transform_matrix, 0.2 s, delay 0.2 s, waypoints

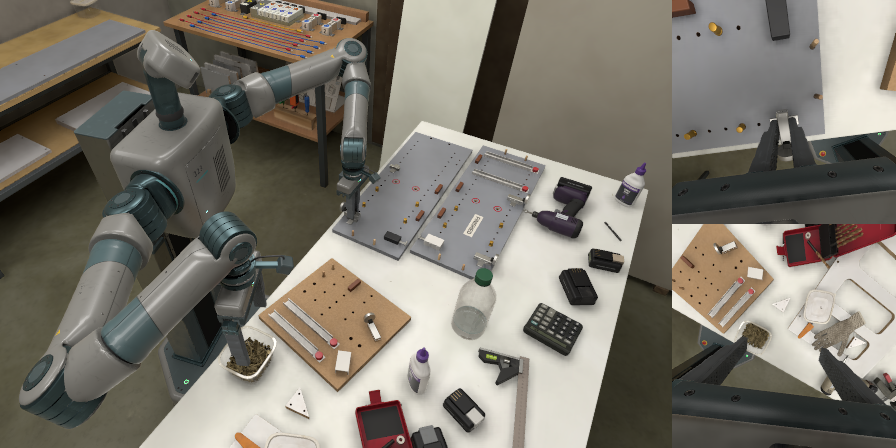R 424 -398 1165, 0 0 -100, 18 -98 0, 122. L 433 288 851, 0 0 -100, -24 -97 0, 18. Base. Camera 750 -828 1971, -23 67 -71, 95 30 -2
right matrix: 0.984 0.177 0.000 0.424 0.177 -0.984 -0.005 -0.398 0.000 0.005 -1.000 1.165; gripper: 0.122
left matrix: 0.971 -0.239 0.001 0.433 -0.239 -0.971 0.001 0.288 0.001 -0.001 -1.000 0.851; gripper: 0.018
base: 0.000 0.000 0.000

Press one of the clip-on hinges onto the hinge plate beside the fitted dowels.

right matrix: 0.984 0.179 0.001 0.425 0.179 -0.984 -0.002 -0.398 0.001 0.002 -1.000 1.165
left matrix: 0.971 -0.240 0.000 0.436 -0.240 -0.971 0.001 0.287 0.000 -0.001 -1.000 0.845; gripper: 0.000
